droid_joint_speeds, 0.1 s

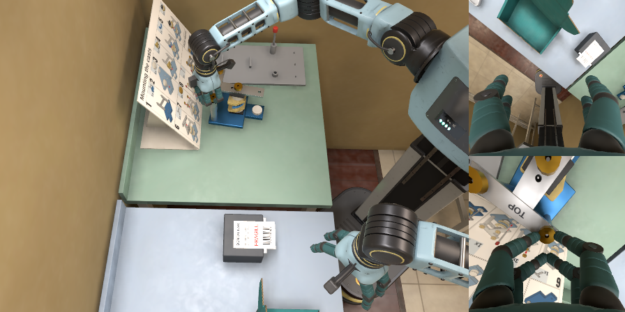R joints 1 82 -12 78 -96 77 88, 389 -590 144, 0 0 -100, 15 99 0, 18, tips 18 -17 130, 19 18 131, -19 5 126, -19 -5 126. L joints 109 13 -94 70 -73 96 -33, 520 32 386, 0 0 -100, 0 -100 0, 112, tips 19 66 131, 19 -66 131, -19 -66 131, -19 66 131. Torso joints 852. Camera 799 17 1139, -31 -35 -88, -78 63 2

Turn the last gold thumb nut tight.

[0.01, -0.01, 0.00, -0.02, -0.04, 0.01, 0.61, 0.97, 0.000, 0.000, 0.000, 0.000, 0.000, 0.000, 0.000, 0.000, 0.000, 0.000, 0.000, 0.000, 0.00, 0.00, 0.00, 0.01, 0.00, 0.00, 0.00, 0.00, 0.000, 0.000, 0.000, 0.000, 0.000, 0.000, 0.000, 0.000, 0.000, 0.000, 0.000, 0.000, 0.000]
